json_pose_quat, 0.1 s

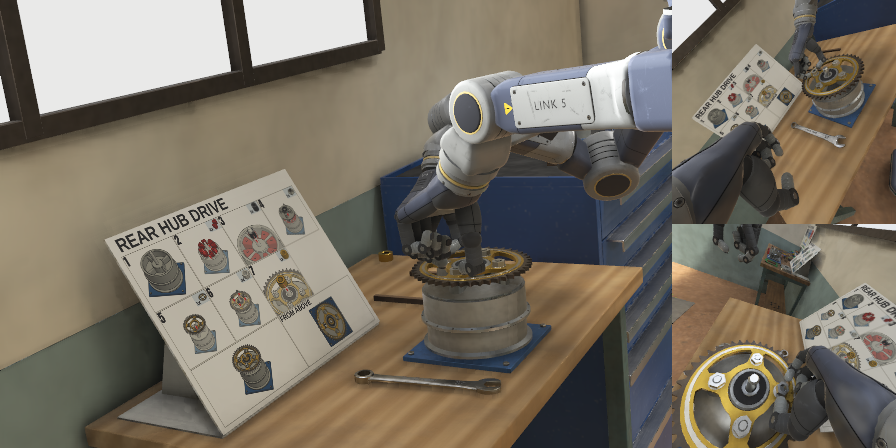R 469 -67 132, -18 13 -97, 57 82 0, 14, tips 18 26 107, 17 66 108, 7 44 65, -10 40 58, -22 40 52. L 393 220 202, 0 0 -100, -76 65 0, 15, tips 18 -26 106, 17 -68 108, 6 -43 74, -10 -40 66, -21 -39 60. Base. Camera 171 1263 544, 32 -92 -24, -95 -29 -12
{"right": {"position": [0.469, -0.067, 0.132], "rotation": [0.109, -0.296, -0.948, -0.036], "gripper": 0.014, "thumb": [0.018, 0.026, 0.107], "index": [0.017, 0.066, 0.108], "middle": [0.007, 0.044, 0.065], "ring": [-0.010, 0.040, 0.058], "little": [-0.022, 0.040, 0.052]}, "left": {"position": [0.393, 0.220, 0.202], "rotation": [0.001, 0.420, -0.908, 0.000], "gripper": 0.015, "thumb": [0.018, -0.026, 0.106], "index": [0.017, -0.068, 0.108], "middle": [0.006, -0.043, 0.074], "ring": [-0.010, -0.040, 0.066], "little": [-0.021, -0.039, 0.060]}, "base": [0.000, 0.000, 0.000]}

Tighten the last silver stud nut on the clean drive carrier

{"right": {"thumb": [0.018, 0.027, 0.107], "index": [0.017, 0.067, 0.108], "middle": [0.007, 0.044, 0.071], "ring": [-0.010, 0.041, 0.063], "little": [-0.022, 0.039, 0.055]}, "left": {"index": [0.017, -0.068, 0.107]}}
